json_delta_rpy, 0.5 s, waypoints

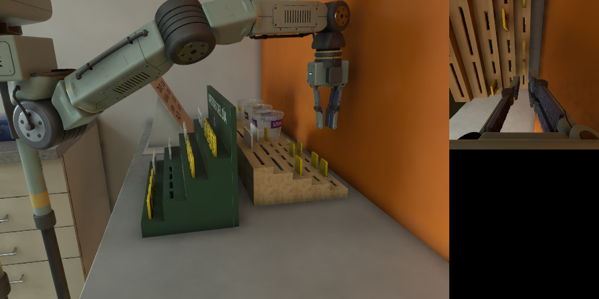R 869 17 167, 2 -1 -100, 100 0 2, 16. Base. Camera 504 -763 359, 13 95 -30, 99 -14 -4

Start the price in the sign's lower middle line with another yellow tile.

{"arm": {"position": {"x": 0.9, "y": -1.5, "z": -101.4}, "rotation": {"roll": 0.5, "pitch": 0.1, "yaw": -0.5}}, "base": {"forward": -0.1, "left": 0.2, "turn_left": 0.0}}
